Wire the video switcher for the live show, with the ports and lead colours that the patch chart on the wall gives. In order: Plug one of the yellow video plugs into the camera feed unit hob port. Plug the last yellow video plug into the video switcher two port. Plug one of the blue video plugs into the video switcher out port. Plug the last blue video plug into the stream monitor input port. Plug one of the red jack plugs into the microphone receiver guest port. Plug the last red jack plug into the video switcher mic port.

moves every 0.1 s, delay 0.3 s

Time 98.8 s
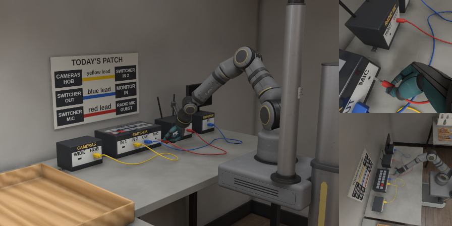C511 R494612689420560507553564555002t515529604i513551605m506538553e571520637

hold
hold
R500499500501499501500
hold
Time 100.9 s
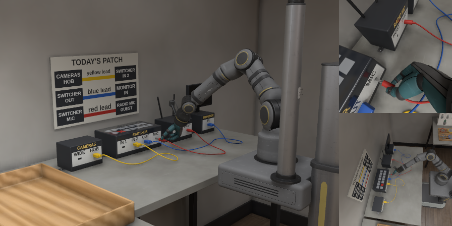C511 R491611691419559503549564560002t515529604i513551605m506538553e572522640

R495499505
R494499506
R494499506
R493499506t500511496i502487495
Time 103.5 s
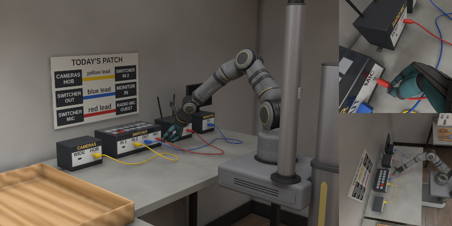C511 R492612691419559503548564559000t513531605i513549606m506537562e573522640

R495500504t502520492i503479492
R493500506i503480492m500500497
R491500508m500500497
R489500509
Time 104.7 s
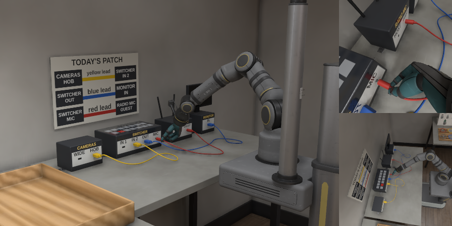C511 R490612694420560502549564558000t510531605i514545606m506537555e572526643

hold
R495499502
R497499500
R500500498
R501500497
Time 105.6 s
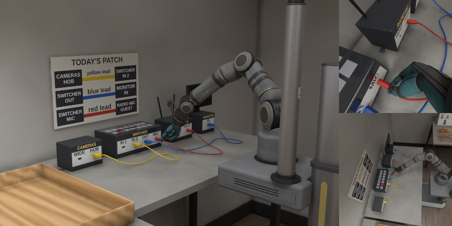C511 R490612693419559503549565559000t512532605i514545606m506538553e572525642

hold
R500500499
Rt502514495i502488495m500500502
Rt501501498i500501498m500499506
R500500499t500492499i499509499
Rt500491499i499511499
Rt500490500i499511501
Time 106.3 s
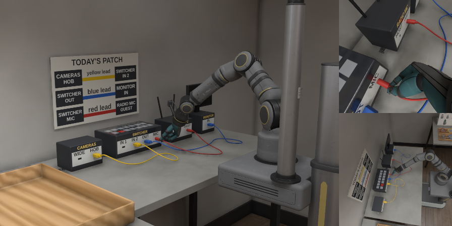C511 R490612693419559503549565559000t512532605i514546606m506538553e572524642

Rt500495500i500505501m499500502
Rt500499500i500500501
R501498501
R509493500m500500502
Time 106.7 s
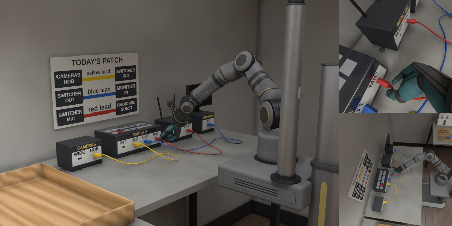C511 R490612693419559502549565559012t513522604i513557605m506537559e572525642

R517487500501500500500t500498500i500502499
R526481499502499499500t500492500i500508499
R530475497504497498500t500487501i500513500m500500501
R531465491510492495500t500483500i500517500
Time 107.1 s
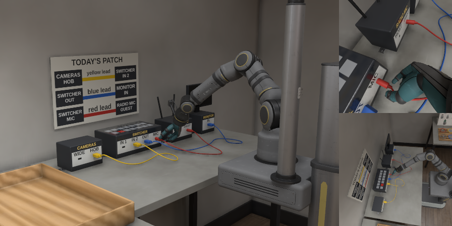C511 R491611693419559502549564559011t513522604i513556606m505537561e572524642

R530456484516487492500t500481500i500518500
R526449477518483492500t500481499i500517499
R522448472518482493500t500484498i500514498
R518455473515484495500
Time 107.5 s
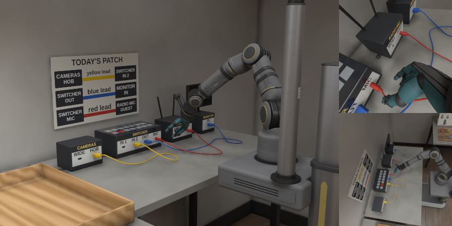C511 R501600691421561503547557568038t512505605i513575605m505537562e580513634

R515466477512486496500
R510480486
R506490493i500501500
hold
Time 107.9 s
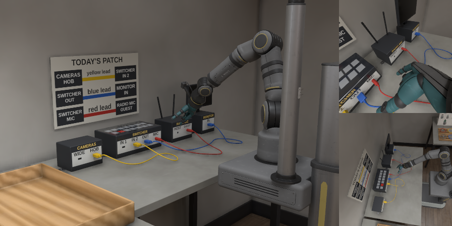C511 R507587683425566501538542583059t512490603i513588604m505537562e585504621

hold
hold
hold
hold
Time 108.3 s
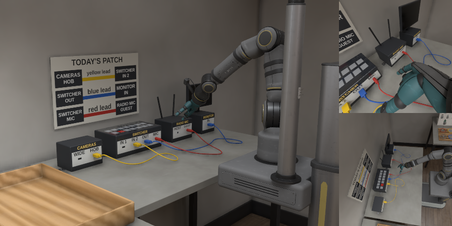C511 R509583680426567500534538586061t512489603i513589604m505537562e587501614

hold
hold
hold
hold
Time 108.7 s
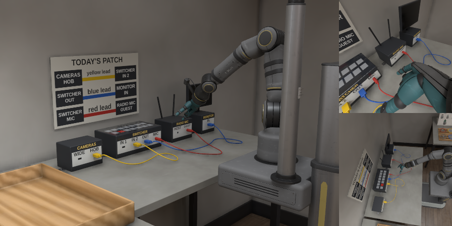C511 R509583680426567499533538586061t512489603i513589604m505537562e587501614

hold
hold
hold
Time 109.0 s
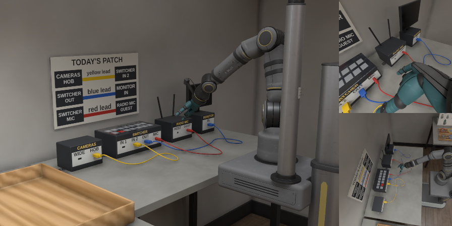C511 R509583680426567499533538586061t512489603i513589604m505537562e587501614

hold
hold
hold
hold
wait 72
done
